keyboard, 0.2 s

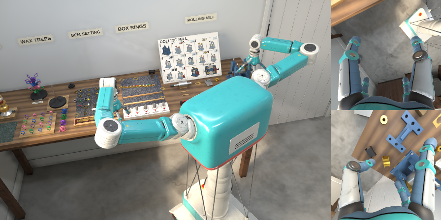R 484 1096 1542, 0 100 -1, -4 1 100, 65, tips 0 -39 123, 92 0 112, 0 40 123, -96 0 109. L -304 1025 1088, -1 100 0, 82 0 58, 126, tips 0 73 123, 73 0 123, 0 -73 123, -73 0 123. Base. Camera 1252, -3 67 74, 100 5 0

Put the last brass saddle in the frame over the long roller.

R> d3 f16 w1 q20
